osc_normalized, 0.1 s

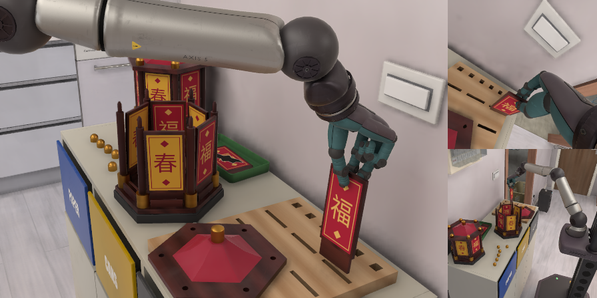R 671 -356 1096, 0 0 -100, 100 -6 0, 1, tips 15 37 124, 24 53 126, 7 54 125, -10 43 56, -22 42 51. Base. Camera 155 -830 1450, 48 77 -42, 85 -52 2

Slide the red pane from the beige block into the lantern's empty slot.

[-0.002, 0.002, 0.002, 0.000, 0.000, 0.000, 1.00, 0.000, 0.000, 0.000, 0.000, 0.000, 0.000, 0.000, 0.000, 0.000, 0.000, 0.000, 0.000, 0.000, 0.000, 0.000, 0.000, 0.000, 0.000]
